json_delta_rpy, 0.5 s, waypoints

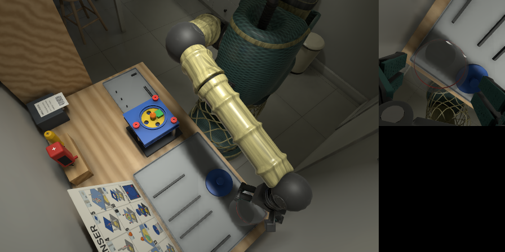R 666 356 157, -1 -1 -100, 11 -99 1, 112. Camera 916 192 879, -42 -22 -88, -60 80 9

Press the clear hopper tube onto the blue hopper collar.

{"arm": {"position": {"x": 1.7, "y": 3.2, "z": -1.6}, "rotation": {"roll": 0.4, "pitch": -0.4, "yaw": 0.4}}}
